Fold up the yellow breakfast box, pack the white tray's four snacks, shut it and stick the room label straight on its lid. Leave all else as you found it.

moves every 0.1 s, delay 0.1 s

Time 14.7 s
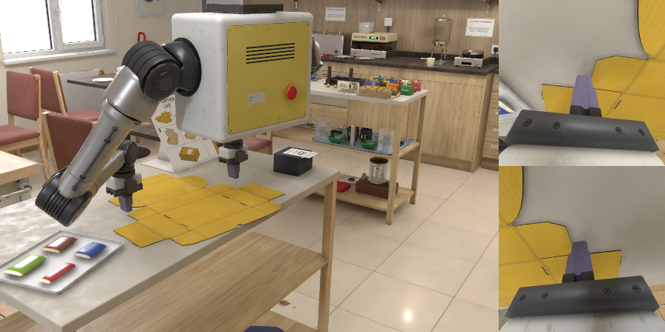C518 R489654693500600500573500569000e550556707 L410654617500600500572500569000e395612537

hold
R500502500 L500501500
R499508499 L499507500
R497515499500499500500 L499515500
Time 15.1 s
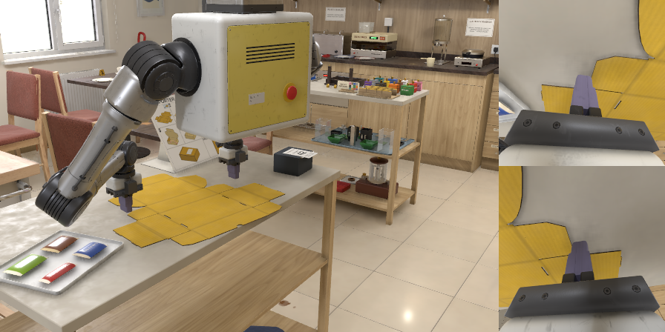C518 R489655693500600500573500569000e550556707 L410655617500600500572500569000e395612537

R496517498 L500517500
R497515498 L501515501
R498511498 L502511502e507505502
R498507498 L503508503
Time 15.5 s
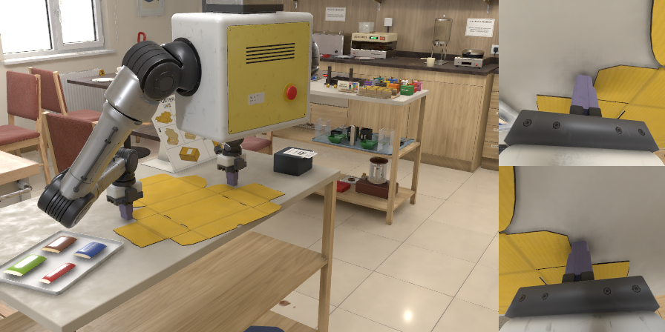C518 R488661692500600500572500569000e547560706 L410661617500600500572500569000e396613537

R497504496 L504504504
R494504494 L505503506
L506503505
R495504494499500501500 L504503503
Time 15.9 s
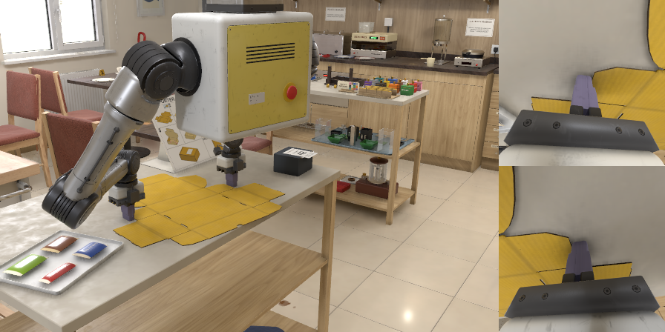C518 R487662691501600501572499569000e546561706 L411662619500600500572500569000e398614538

hold
hold
R496499495498500502500 L503498501501500499500
R496493495497500503500 L503492501502500498500
R496487496496500505500 L503486502504500496500
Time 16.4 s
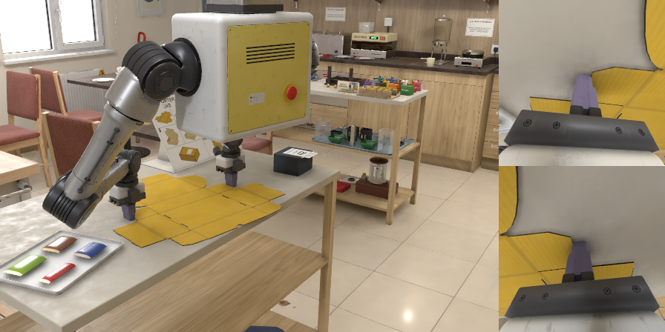C518 R487662691500600500572500569000e546561706 L412662619500600500572500569000e398615538

R495483497494499506500 L504483505507500494500
R494483495494499507500e510489501 L505483505507500493500
R493483494494500506500 L507483506506500494500
R491484492496500504500 L508484507
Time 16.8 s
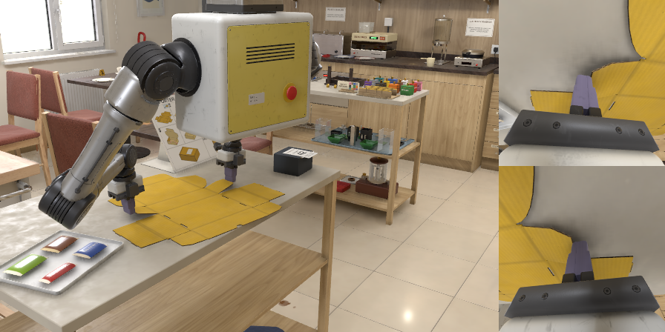C518 R486656690494600494572509569000e550558707 L412656619507600506572491569000e396614536

R492485492 L508486507
R497491497 L503491503
R503499503 L497498497501500499500
R508511508 L492511492
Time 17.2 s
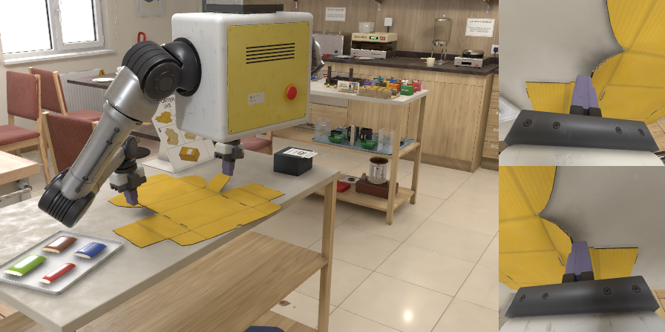C518 R484650688490599491572513568000e552555707 L414650621509599509571487569000e396613537

R510521509 L490522490
R507526505 L493526493
R502524502 L497524497e507505496
R497514498 L503515502
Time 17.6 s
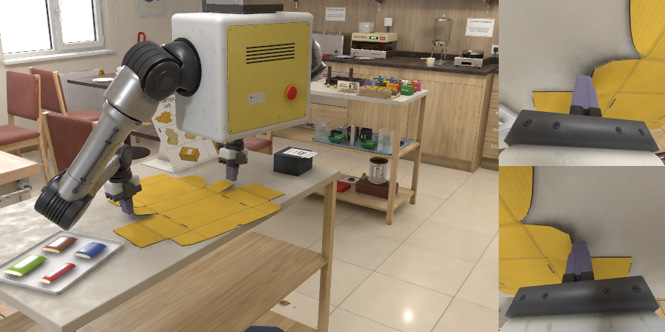C518 R487658691490599490572514568000e553558706 L411657618510599510571486569000e396613533

R495504495500500501500 L506504505501500499500
R494495495496500504500e501496501 L505494506504500496500
R495489495492500508500 L504489505508500492500
R494485494490500510500 L507486506510500490500
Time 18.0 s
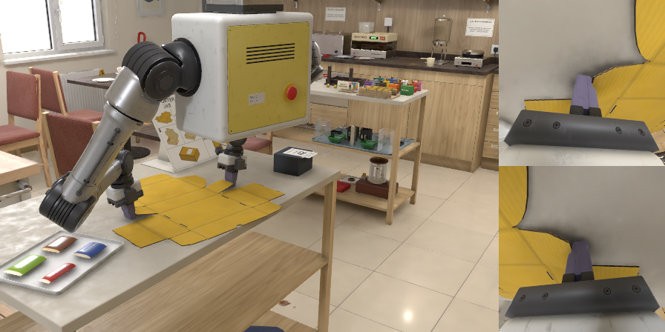C518 R486661690488599488571517568000e551560706 L412660619512599512571483568000e398615533

R492484492490500511500 L508484507510500490500
R490484491491500510500 L510484509509500490500
R489485489492500509500 L512485511508500491500
R488487489495500505500 L512486511505500495500
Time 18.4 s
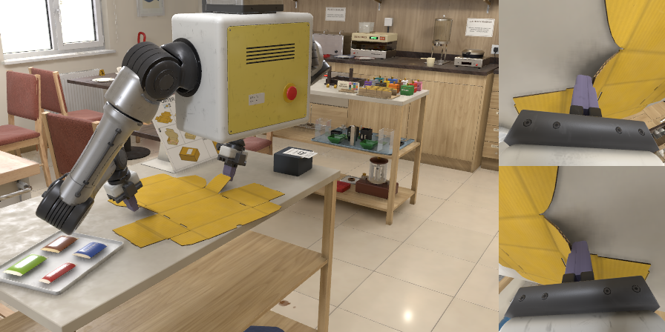C518 R483654687474593475568536564000e557558705 L415654622526593525567464565000e397614529

R488488489 L512488511
R485491487502500499500 L513491514499500502500
R484494484504500496500e479496505 L516494516496500504500
R483497482504500496500 L519497518496500504500e511506527
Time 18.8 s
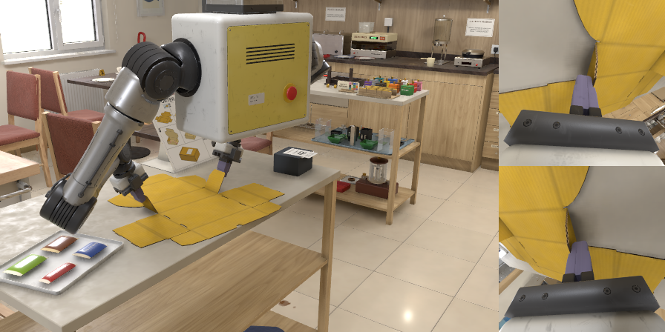C518 R478649682470591472566541563000e555557706 L420649627529591528566459563000e399615533

R481500483503500497500 L519500518497500503500
R483506482502500498500 L519506517498500502500
R482510483501500498500 L517510516
R484514485502500497500 L515514514498500502500
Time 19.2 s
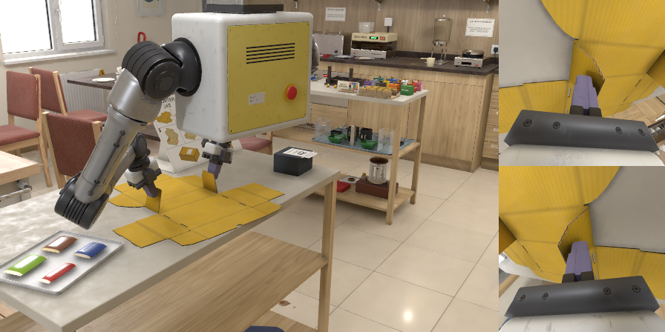C518 R469650674475594477568534565000e542560707 L429650636525594524568466565000e404618546

R487517487504500496500 L513517512496500504500
R490518490506500494500 L510518510494500507500
R493517493507500493500 L507517507492500508500
R496513496507500492500 L504513504492500508500
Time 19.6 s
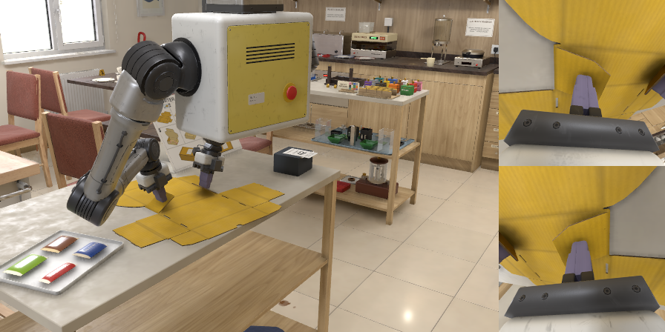C518 R464657669482597483570525567000e532566705 L434657640518597517570475567000e408619554

R499509498506500493500 L502509502494500507500
R499504500504500496500 L501504501497500504500
R500500500 L500500500
R500493500e499493502 L500492499
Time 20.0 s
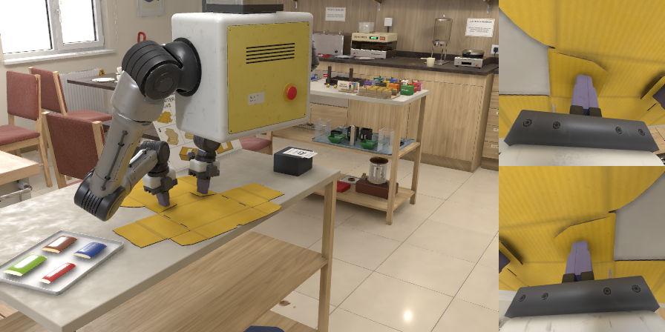C518 R463660668490599490572514568000e527567704 L435660641510599510572486568000e409618558

R500483500500500500500 L500482499e499499502
R500472500501500499500 L500472500498500501500e498497507
R501465500503500497500 L500466499496500503500e496495512
R508462501506500494500 L499463493494500506500e490490514
